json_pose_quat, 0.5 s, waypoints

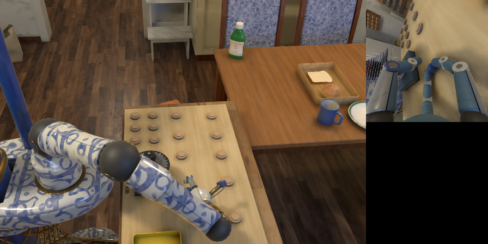R 468 -66 34, -20 88 -42, 9 -41 -91, 22, tips 0 -20 146, 15 10 145, -15 10 145. Base. Camera 353 -826 995, 9 75 -66, 99 -11 1
{"arm": {"position": [0.468, -0.066, 0.034], "rotation": [0.534, -0.838, -0.093, 0.060], "gripper": 0.022, "thumb": [0.000, -0.020, 0.146], "index": [0.015, 0.010, 0.145], "middle": [-0.015, 0.010, 0.145]}, "base": [0.000, 0.000, 0.000]}

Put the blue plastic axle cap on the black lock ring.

{"arm": {"position": [0.468, -0.066, 0.036], "gripper": 0.029, "thumb": [0.000, -0.024, 0.147], "index": [0.017, 0.014, 0.145], "middle": [-0.017, 0.015, 0.145]}}
